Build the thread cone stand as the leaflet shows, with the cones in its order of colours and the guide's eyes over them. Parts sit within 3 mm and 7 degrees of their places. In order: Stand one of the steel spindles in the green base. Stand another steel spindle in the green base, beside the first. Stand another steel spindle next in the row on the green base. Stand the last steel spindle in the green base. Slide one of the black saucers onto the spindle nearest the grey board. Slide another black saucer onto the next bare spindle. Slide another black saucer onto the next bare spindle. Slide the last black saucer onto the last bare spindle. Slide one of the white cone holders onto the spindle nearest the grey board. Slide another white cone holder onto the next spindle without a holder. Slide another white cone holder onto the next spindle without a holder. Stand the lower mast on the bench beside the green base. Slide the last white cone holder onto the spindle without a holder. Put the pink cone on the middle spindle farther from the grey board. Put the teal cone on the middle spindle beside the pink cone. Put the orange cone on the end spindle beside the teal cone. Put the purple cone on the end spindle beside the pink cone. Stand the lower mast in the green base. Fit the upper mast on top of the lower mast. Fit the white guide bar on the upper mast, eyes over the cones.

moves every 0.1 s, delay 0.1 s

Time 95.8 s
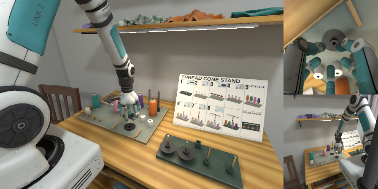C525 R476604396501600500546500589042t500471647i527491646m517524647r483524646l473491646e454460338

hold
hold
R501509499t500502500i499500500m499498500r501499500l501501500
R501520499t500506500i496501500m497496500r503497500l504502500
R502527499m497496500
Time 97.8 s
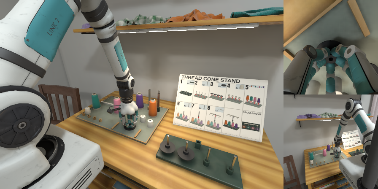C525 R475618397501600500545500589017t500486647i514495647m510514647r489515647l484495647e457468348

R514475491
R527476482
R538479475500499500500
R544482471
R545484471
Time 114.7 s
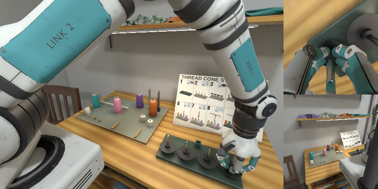C525 R573612325501600500544500590017t500484647i515496647m509513647r490513646l484495648e502477308

Rm501501500
R499499499t500499500r499500500l499500500
R499497499i501500500m501501500r499500500l499500500
R499493500t500497500i503499500m502502500r498502500l497499500
R498487500t500494499i506497499m504505499r496505499l494498499
R498480500t500491499i508496500m505507499r495508500l492497499
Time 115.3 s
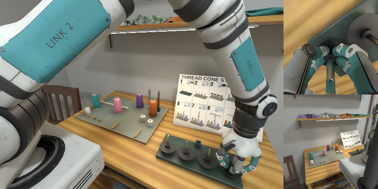C525 R573610325501600500544500590022t500482648i517495647m511515648r489515647l482494648e502476308

R499475499t500490499i510496500m506508499r494509500l491497499
R500470499t500490500i511496500m506508500r493510500l490497500
R497468501t500492500i509497500m505507500r494508500l491497500
R483470509500501500500r497505500l494498500
R468476518r499501500
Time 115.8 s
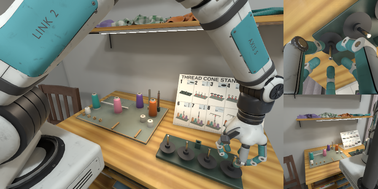C525 R573597325501600500544500590049t500467647i530490646m519526646r480527646l469490647e496470306

R457486525499501501500l499500500
R452495527
R451500528499501501500
R451501528
R451501528500501501500
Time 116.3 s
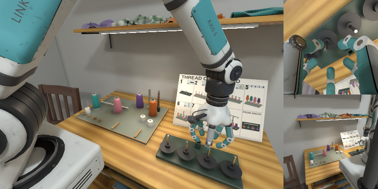C525 R551591338501600498546501589054t500465647i533489647m520528646r479528646l467489647e481460310

R451500527500501501500
R452501527500501501500
R452501528500501501500
R452501528500501501500
R451501527500501501500
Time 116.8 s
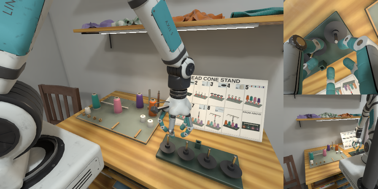C525 R525592353500600497548503588054t500465647i533489647m520528646r479528646l467489647e469454315

R451502527500501501500
R452502528500501501500
R452502528500501501500
R452502527500501501500
R452502527500501501500
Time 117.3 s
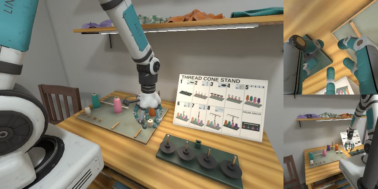C525 R499593368499600496550504587054t500465647i533489647m520528646r479528646l467489647e459452320

R452502528500501502500
R452502528500501502500
R453502528500501501500
R453502528500501501500
R453502528500501501500
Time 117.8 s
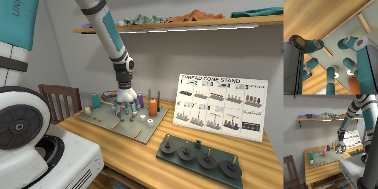C525 R473595383498600495551505586054t500465647i533489647m520528646r479528646l467489647e450453327

R452502528500501502500
R452502528500501502500
R453502528500501501500
R453502528500502501500
R453502528
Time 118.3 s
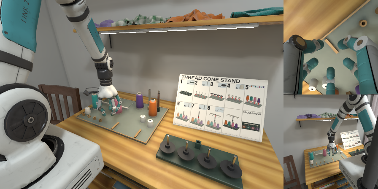C525 R447596399497600493553507585054t500465647i533489647m520528646r479528646l467489647e441457336

R454502528499501502500
R454503529499501502500
R454503530
R455503530500502501500
R456503532500502501500
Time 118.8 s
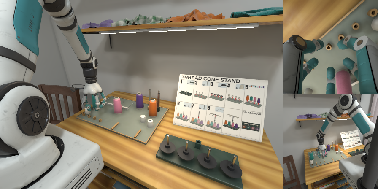C525 R421598415496600492555509583054t500465647i533489647m520528646r479528646l467489647e431464347

R460505536500502501500
R465506538500502501500
R475506535500502502500
R485505529500502502500
R494502516500502501500
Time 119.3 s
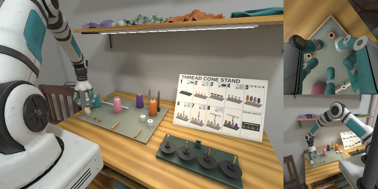C525 R401602434494599490558511581054t500465647i533489647m520528646r479528646l467489647e422478359

R499500504
hold
hold
hold
hold
